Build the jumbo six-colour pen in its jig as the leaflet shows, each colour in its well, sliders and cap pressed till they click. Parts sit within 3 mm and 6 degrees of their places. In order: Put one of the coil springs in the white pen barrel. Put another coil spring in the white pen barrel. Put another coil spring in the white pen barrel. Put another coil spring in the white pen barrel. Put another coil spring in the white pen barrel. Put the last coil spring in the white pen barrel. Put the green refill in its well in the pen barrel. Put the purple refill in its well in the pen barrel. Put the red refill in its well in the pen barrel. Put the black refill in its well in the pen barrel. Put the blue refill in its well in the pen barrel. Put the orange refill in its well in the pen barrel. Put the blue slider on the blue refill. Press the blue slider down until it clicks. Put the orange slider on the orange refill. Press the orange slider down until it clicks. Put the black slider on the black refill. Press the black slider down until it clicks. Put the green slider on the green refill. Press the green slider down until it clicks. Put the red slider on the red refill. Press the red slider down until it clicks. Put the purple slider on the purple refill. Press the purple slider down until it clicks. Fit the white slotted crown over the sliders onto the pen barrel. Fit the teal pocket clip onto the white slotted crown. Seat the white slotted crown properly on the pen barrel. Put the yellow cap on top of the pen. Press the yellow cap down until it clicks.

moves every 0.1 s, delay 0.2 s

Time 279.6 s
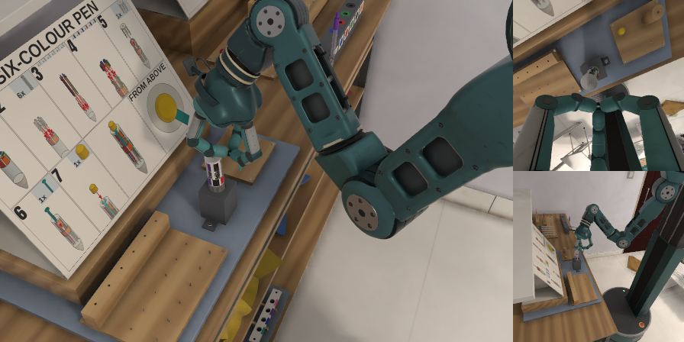C547 R490651394500600500598500519008t500488636i510506637m489506637e542633357

R496501502500500498500
R491501503500500497500
R487501505500501496500
R485502506500502495500
R486502505500501496500
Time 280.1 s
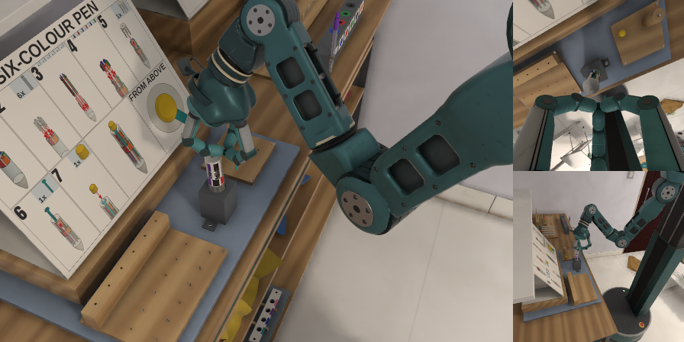C547 R487652396504600500598496519008t500488636i510506637m489506637e539631359

R489501503500501497500
R494502502
R498503501
R501504501500500500500
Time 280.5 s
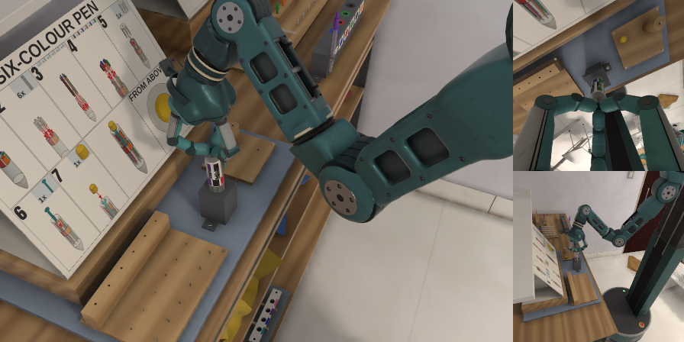C547 R482653397509600500598491517008t500488636i510506637m489506637e534629361

R501504500
R500504500
R500504500
hold
